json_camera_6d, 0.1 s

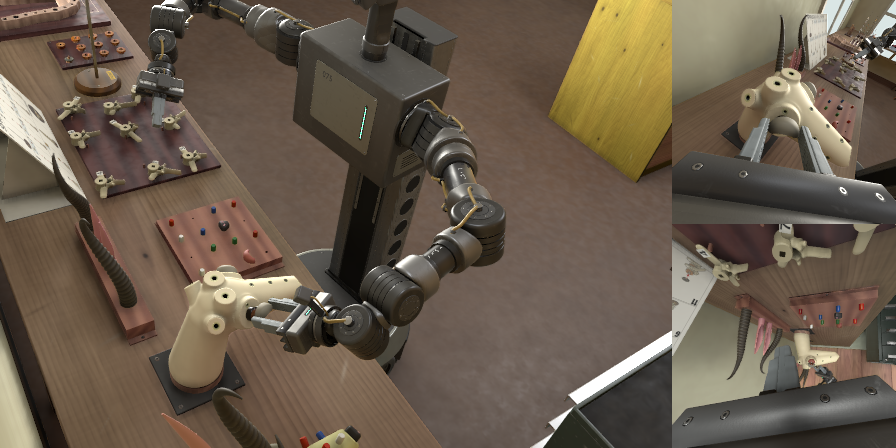R -450 -257 1614, -1 96 -27, 88 13 46, 0. L -125 162 1167, -80 -6 60, 52 -57 64, 41. Base. Camera 1162, 13 -72 -68
{"right": {"position": [-0.450, -0.257, 1.614], "rotation": [-0.483, 0.231, 0.845, 0.876, 0.134, 0.464], "gripper": 0.000}, "left": {"position": [-0.125, 0.162, 1.167], "rotation": [-0.298, -0.821, -0.487, 0.522, -0.568, 0.636], "gripper": 0.041}, "base": [0.000, 0.000, 0.000]}

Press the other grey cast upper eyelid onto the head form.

{"right": {"position": [-0.450, -0.257, 1.614], "rotation": [-0.483, 0.232, 0.844, 0.876, 0.134, 0.464], "gripper": 0.000}, "left": {"position": [-0.131, 0.165, 1.170], "rotation": [-0.237, -0.839, -0.489, 0.533, -0.534, 0.656], "gripper": 0.032}, "base": [0.000, 0.000, 0.000]}
